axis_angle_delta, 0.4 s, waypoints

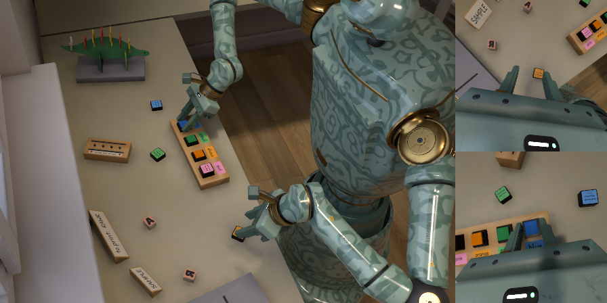R 468 -268 43, 60 3 -80, 4 -100 0, 34. L 449 154 119, 41 -40 -82, -72 -70 -1, 49. Base. Camera 777 718 1147, -27 -58 -76, -93 35 6

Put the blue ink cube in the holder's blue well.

right position: 0.0 0.0 0.2; rotation: 0.37 0.93 0.00 0.5; gripper: 4.4
left position: -0.8 -2.1 -3.8
base: 0.0 0.0 0.0
